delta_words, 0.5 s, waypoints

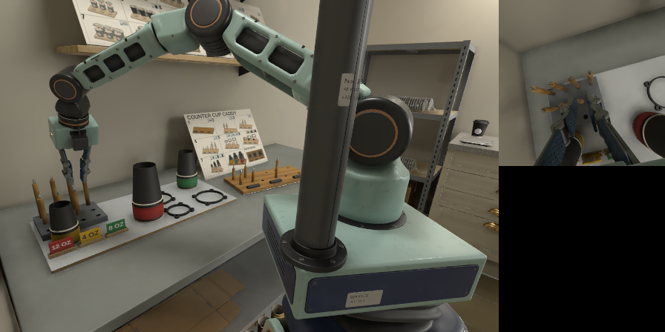R -479 294 711, -29 92 28, 70 0 71, 21. Camera 445, 1 33 95, 100 -4 0

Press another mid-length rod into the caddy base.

R left 9 down 1 near 6 tipaway 0
